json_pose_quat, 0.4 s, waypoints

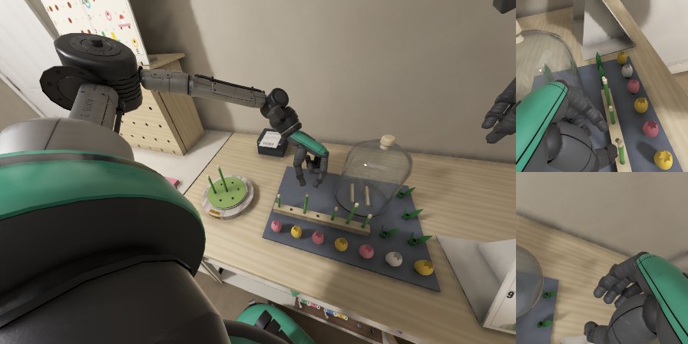R 565 -55 317, 0 0 -100, 100 0 0, 30, tips 15 24 125, 21 69 126, 4 70 125, -12 70 122, -28 72 109. L 426 185 150, -40 -23 -89, -50 87 0, 8, tips 15 -31 124, 16 -63 126, 6 -44 74, -10 -40 66, -22 -39 59. Base. Head 42 38. Camera 127 58 500, 49 53 -70, 66 -74 -10
{"right": {"position": [0.565, -0.055, 0.317], "rotation": [0.000, -0.707, -0.707, 0.000], "gripper": 0.030, "thumb": [0.015, 0.024, 0.125], "index": [0.021, 0.069, 0.126], "middle": [0.004, 0.070, 0.125], "ring": [-0.012, 0.070, 0.122], "little": [-0.028, 0.072, 0.109]}, "left": {"position": [0.426, 0.185, 0.150], "rotation": [0.229, 0.250, -0.939, 0.062], "gripper": 0.008, "thumb": [0.015, -0.031, 0.124], "index": [0.016, -0.063, 0.126], "middle": [0.006, -0.044, 0.074], "ring": [-0.010, -0.040, 0.066], "little": [-0.022, -0.039, 0.059]}, "base": [0.000, 0.000, 0.000], "head": [0.733, 0.665]}

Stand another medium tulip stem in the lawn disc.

{"right": {"position": [0.565, -0.054, 0.317], "middle": [0.004, 0.069, 0.125]}, "left": {"position": [0.412, 0.180, 0.120], "rotation": [0.229, 0.250, -0.939, 0.063], "index": [0.015, -0.063, 0.125], "ring": [-0.010, -0.040, 0.065], "little": [-0.021, -0.039, 0.059]}, "head": [0.720, 0.663]}
